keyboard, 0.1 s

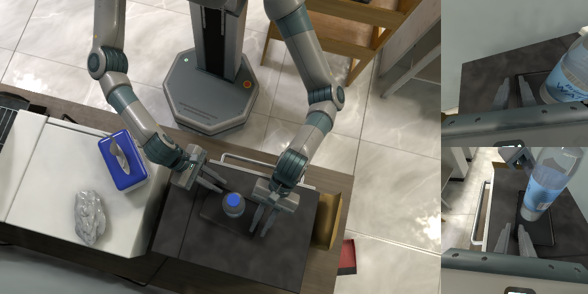R -1 1141 158, 65 70 -30, -42 -1 -91, 20. L 117 1125 20, -29 71 -64, -91 0 41, 24. Camera 1444, 0 97 24, 100 0 0

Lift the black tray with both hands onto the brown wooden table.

R> d1 r2 L> f1
